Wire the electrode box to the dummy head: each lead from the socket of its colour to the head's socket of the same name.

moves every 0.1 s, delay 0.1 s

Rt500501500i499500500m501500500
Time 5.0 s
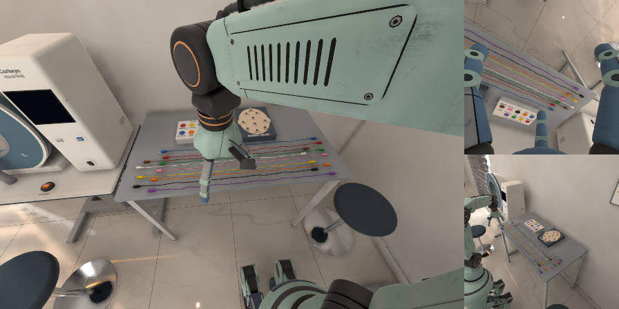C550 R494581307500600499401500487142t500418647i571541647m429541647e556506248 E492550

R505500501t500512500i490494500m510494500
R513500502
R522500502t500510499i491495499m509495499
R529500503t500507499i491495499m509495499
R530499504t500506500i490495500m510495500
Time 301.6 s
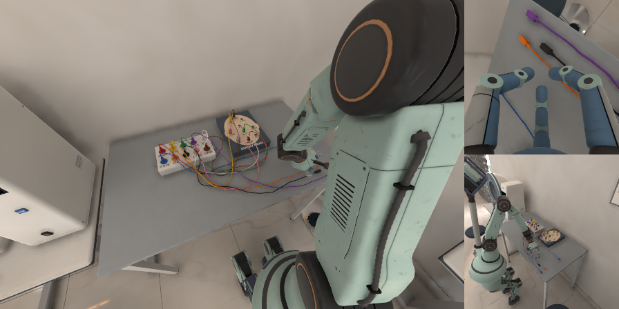C552 R584641347563574526432568472024t500480647i517510647m483510647e543516294 E478552

R504508497
R502505498
R501502499
hold
hold
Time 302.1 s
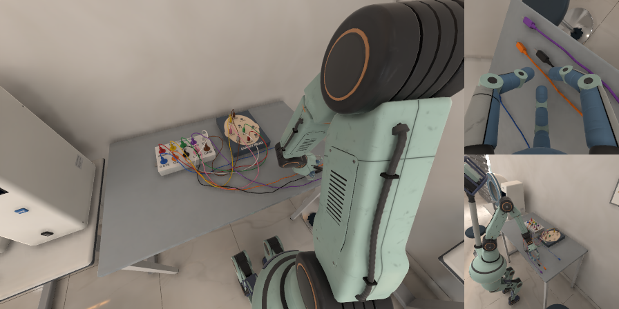C552 R586644346565571526434570473024t500480647i517510647m483510647e543519297 E478552

R505502501
R511503501
R517505501
R520507502
R519508503
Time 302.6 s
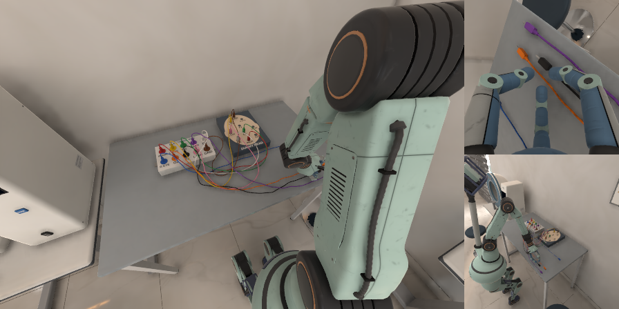C552 R590645346565571526434570473024t500480647i517510647m483510647e545520299 E478552

R516509503
R510512502
R504512501
R501510500
R500507500
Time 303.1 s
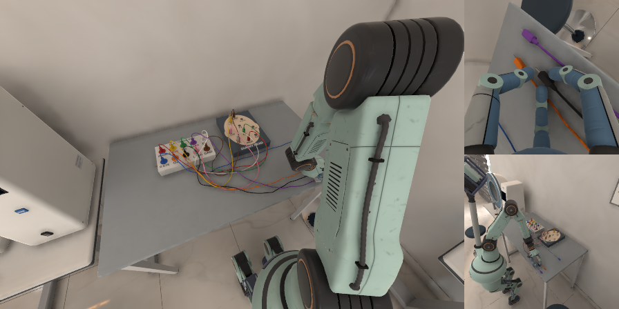C552 R597651347565571526434570473024t500480647i517510647m483510647e549524305 E478552

hold
R501503500i500504501
Rm499505501
Ri501505502
Rt500505500i496502501m504502501
Ri496501501
Rt500505500i496501501m504501501
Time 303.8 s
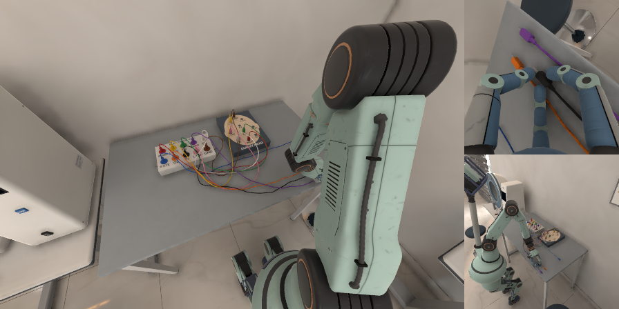C552 R597652348565571527434571474018t500482647i515506646m484506646e549525307 E478552

Rt500505500i496500501m504501501
Rt500505500i496500501m504501501
Rt500505500i499502501m501503501
Rt500505500i500503500m500503500
Rt500502500i498502500m502502500
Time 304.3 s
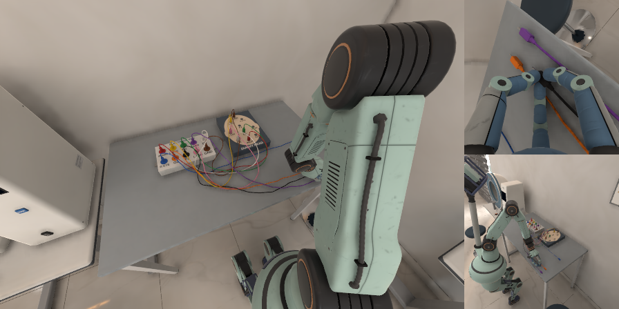C552 R597652348565571527434571474009t500490647i512504647m487504646e549525307 E478552

Rt500506496i490497496m510498496
hold
Rt500506496i489496495m510497495
R500498500t500506497i489496495m511497495
R500493500t500507497i488496494m512496495
R500488500t500507497i487495493m513496494
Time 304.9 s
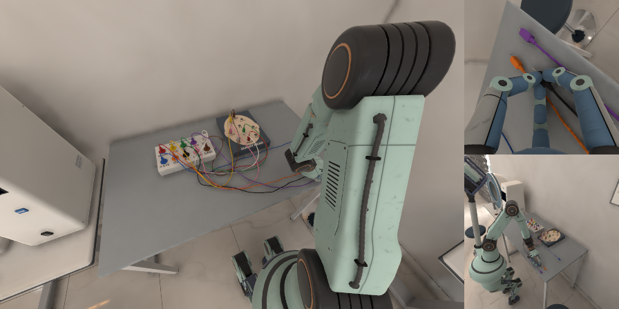C552 R597653348565571527434571474006t500492645i511504646m488504646e549525307 E478552

R499485499t500507497i486494492m514495493
R498484499t500507496i485494491m515494492
R497485499t500508496i484493491m516494491
R497488499t500508495i483493490m517493490
R498491500t500509495i482492489m518492489
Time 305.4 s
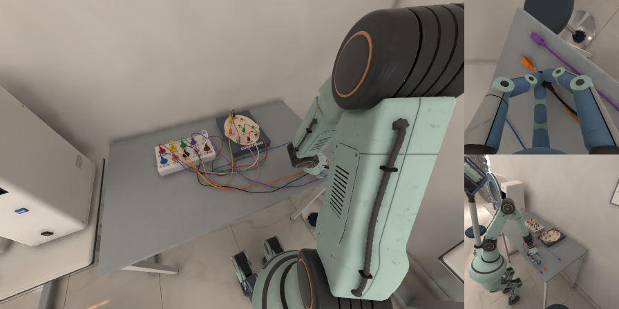C552 R596645347565571526434570473004t500494645i511504646m488504646e548519299 E478552

R499495500i481491489m519492489
Rt500510494i480491487m520491488
hold
hold
R498496502
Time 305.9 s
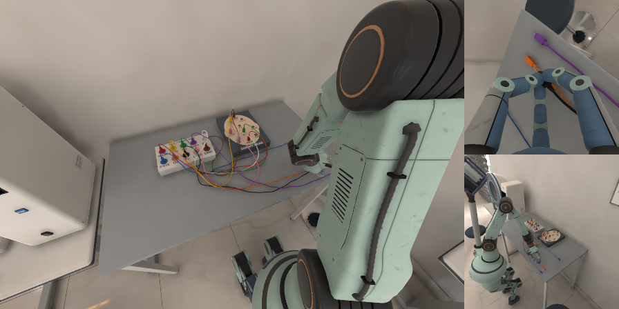C552 R596642347565571526434570473003t500495644i511503646m488504646e548518297 E478552

R496491503499500501500
R494489506499500504500
R491488509499501506500
R488489512498501508500
R485489515497501509500
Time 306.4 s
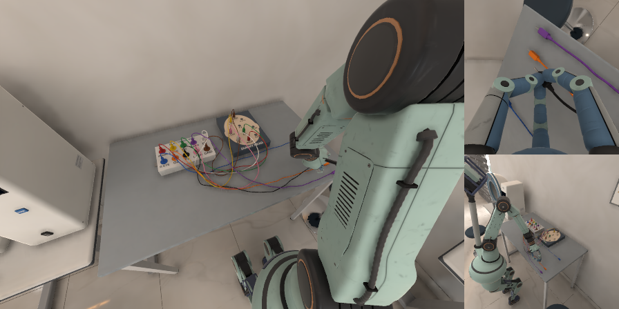C552 R593638349562575525431567473003t500495644i510503646m488504646e547515292 E478552

R483490517497502510500
R481490518498502510500
R479491519497502511500
R478492521497502512500
R476493523497502514500
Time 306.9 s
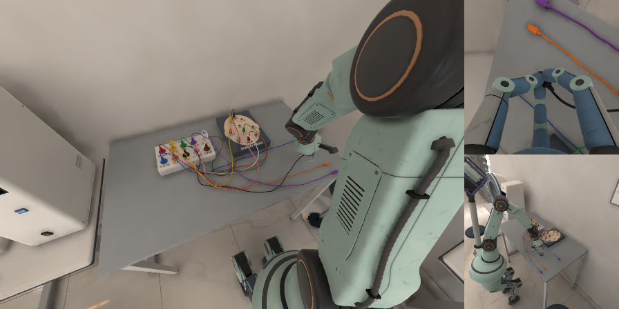C552 R583633358548586518419551472003t500495644i510503646m488504646e547514289 E478552

R474492524496502515500
R472493526496502516500
R469494529496502517500i479492487m521492487
R468494530495503517500
R468495529495503517500
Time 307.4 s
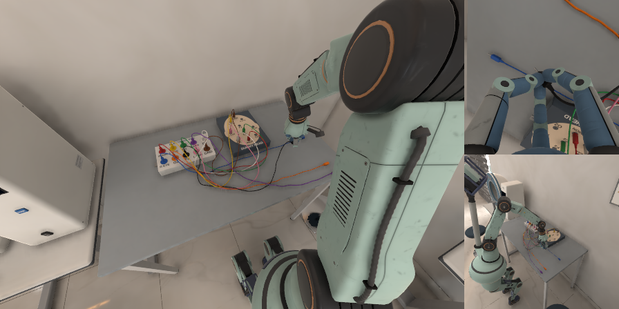C552 R569630370526596511408528473003t500495644i510503646m488504646e547517295 E478552

R468497529496503518500
R469498529496503518500
R469499529495503518500
R468499529495503518500
R468501529496503518500
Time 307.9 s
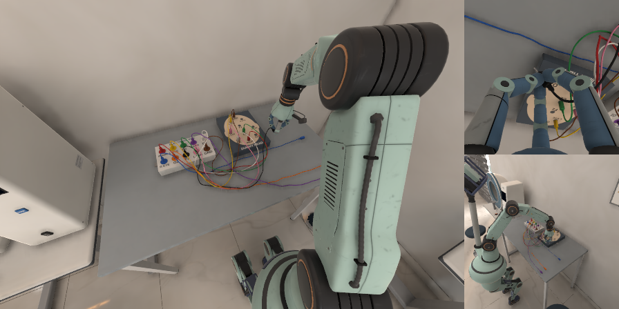C552 R548627387491600500403491478003t500495644i510503646m488504646e548527309 E478552

R467502529496503518500
R467503528495503518500
R468504528495503517500
R470506526496503516500
R472508524496503516500
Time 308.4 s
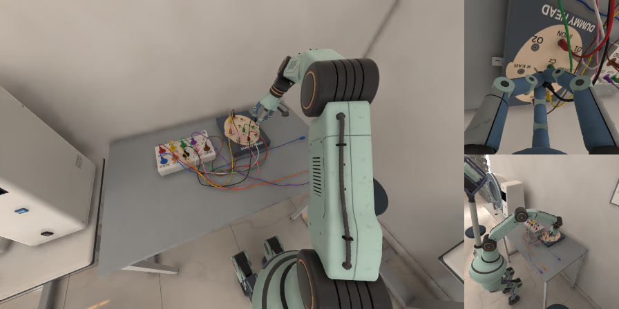C552 R529627403460591493410459484003t500495644i510503646m488504646e550543324 E478552

R475509521496503514500
R479510517497503512500
R482512513497502509500
R485512510498501507500
R490511507499501504500
